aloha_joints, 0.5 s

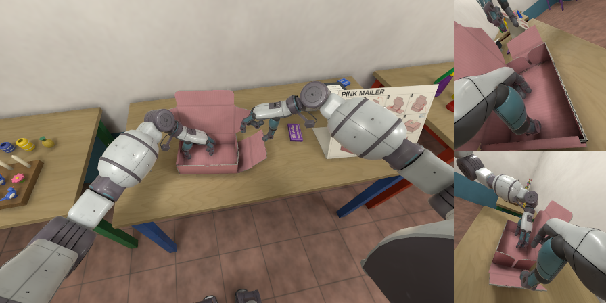R joints 35 52 -35 103 95 -57 -44, 592 -201 947, 2 28 -96, 38 89 26, 45, tips 22 13 150, 21 103 152, 8 55 93. L joints 40 23 -40 85 65 -73 -52, 636 30 802, 0 0 -100, -12 99 0, 74, tips 22 -11 153, 30 -110 154, 6 -102 154. Torso joints 561. Base. Head -9 54. Camera 106 -12 1532, 58 -9 -81, -16 -99 0
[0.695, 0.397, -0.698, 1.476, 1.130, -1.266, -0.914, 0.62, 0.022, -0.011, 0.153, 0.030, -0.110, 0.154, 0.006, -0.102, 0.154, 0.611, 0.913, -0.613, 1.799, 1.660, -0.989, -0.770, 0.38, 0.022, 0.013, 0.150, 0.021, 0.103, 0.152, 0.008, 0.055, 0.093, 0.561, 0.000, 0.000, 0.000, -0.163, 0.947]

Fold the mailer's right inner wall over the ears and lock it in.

[0.686, 0.393, -0.701, 1.451, 1.128, -1.248, -0.940, 0.50, 0.022, -0.016, 0.153, 0.030, -0.105, 0.155, 0.006, -0.102, 0.155, 0.461, 1.056, -0.560, 1.886, 1.653, -0.794, -0.367, 0.51, 0.021, 0.003, 0.153, 0.021, 0.112, 0.155, 0.008, 0.055, 0.093, 0.560, 0.000, 0.000, 0.000, -0.163, 0.946]
